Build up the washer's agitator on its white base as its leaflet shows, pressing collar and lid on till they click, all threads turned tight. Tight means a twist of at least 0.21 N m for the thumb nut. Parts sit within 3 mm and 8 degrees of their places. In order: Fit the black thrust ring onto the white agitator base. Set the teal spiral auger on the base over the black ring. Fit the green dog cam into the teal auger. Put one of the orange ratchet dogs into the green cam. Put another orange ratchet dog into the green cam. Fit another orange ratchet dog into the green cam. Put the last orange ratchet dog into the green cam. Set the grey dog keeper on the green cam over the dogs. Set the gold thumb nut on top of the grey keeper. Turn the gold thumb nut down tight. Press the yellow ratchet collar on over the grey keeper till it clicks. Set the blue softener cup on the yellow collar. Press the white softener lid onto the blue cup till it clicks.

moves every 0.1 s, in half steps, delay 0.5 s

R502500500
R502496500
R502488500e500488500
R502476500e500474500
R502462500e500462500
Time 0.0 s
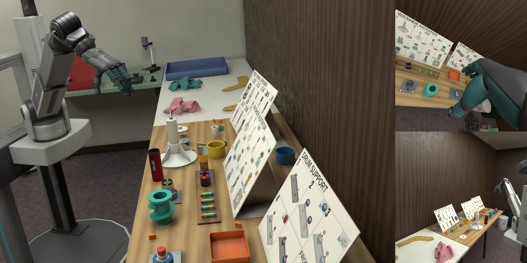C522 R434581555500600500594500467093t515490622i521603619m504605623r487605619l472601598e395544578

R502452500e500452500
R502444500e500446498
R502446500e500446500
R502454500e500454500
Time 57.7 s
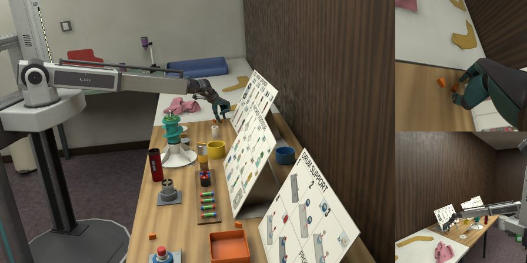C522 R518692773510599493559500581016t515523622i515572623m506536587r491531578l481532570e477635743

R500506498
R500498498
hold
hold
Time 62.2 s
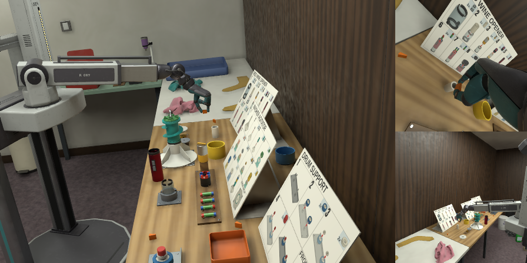C522 R495663729499599489599500489001t515533622i516565623m506533575r492529567l483531560e445609727

R451452395498570502500
R453454397498568504500
R459458407498562504500
R465464420498554502500
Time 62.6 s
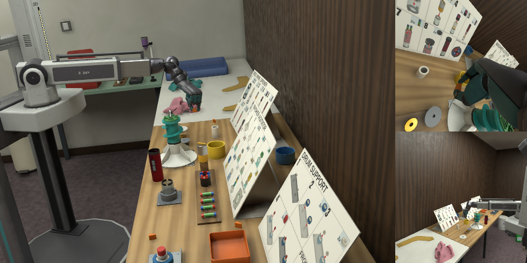C522 R485653707493599491581500441001t515533622i516565623m506533575r492529567l483531560e440600719

R473474438498542502500
R481482456498528502500
R490488474500516502500
R496496488500508502500
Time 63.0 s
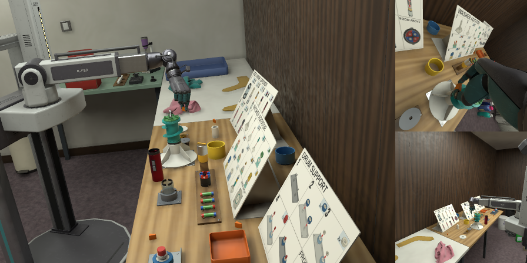C522 R475643686490599496542500409001t515533622i516565623m506533575r492529567l483531560e440592708

hold
hold
hold
hold
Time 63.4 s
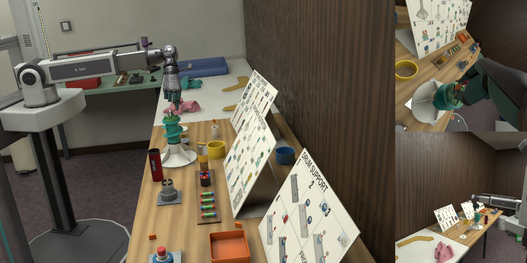C522 R468637673489599499512500401001t515533622i516565623m506533575r492529567l483531560e442587699

hold
R502504496500500502500
R502508496500502504500
R502510496502504504500
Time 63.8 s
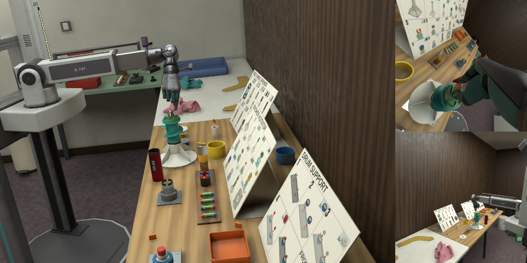C522 R468636672488599499509500400001t515533622i516565623m506533575r492529567l483531560e443586698

R502510496502504504500
R502510496502504502500
R502512496502504502500
R502512496502504502500
R502510498
R500510498500502502500
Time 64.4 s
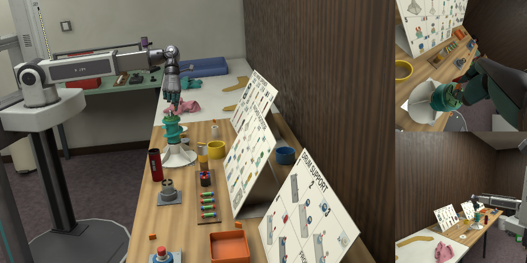C522 R468637672486599499507501400001t515533622i516565623m506533575r492529567l483531560e445587697

R500510498
R500510498
R500508498
R500506498
